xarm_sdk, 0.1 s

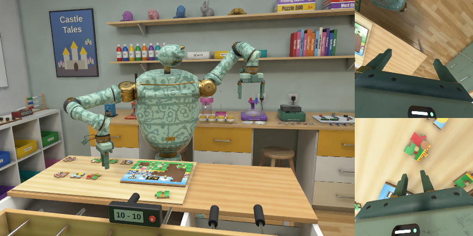R 432 -352 65, 1 1 -100, -91 -42 -1, 34. L 353 415 359, 0 0 -100, 0 100 0, 110. Base. Camera 1690 -174 555, -97 14 -21, 15 99 -2
right.set_servo_cartesian([432.1, -352.0, 65.2, -179.5, 0.3, -65.3])
right.set_gripper_position(260)
left.set_servo_cartesian([353.2, 414.6, 359.4, -179.9, 0.0, -180.0])
left.set_gripper_position(850)
base.move(0.0, 0.0, 0.0)

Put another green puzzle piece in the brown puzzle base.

right.set_servo_cartesian([434.2, -392.9, 62.8, -179.7, 0.3, -71.0])
left.set_servo_cartesian([353.6, 415.0, 359.0, -180.0, -0.1, -180.0])
base.move(0.0, 0.1, 0.0)
